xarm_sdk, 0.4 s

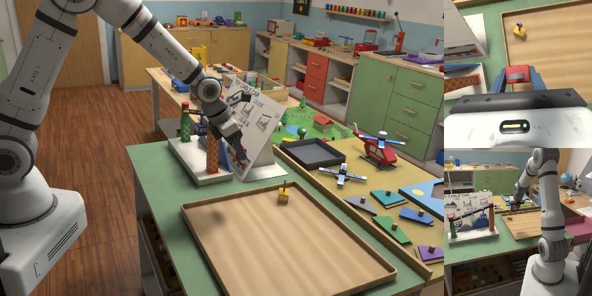R 353 -503 200, 23 -40 -89, -86 -51 1, 43. Base. Camera -596 -618 668, 89 15 -43, 19 -98 4
arm.set_servo_cartesian([352.9, -503.3, 200.4, 179.5, -27.6, -59.4])
arm.set_gripper_position(333)
base.move(0.0, 0.0, 0.0)

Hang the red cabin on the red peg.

arm.set_servo_cartesian([402.4, -395.7, 196.0, 179.5, -26.5, -57.8])
arm.set_gripper_position(260)
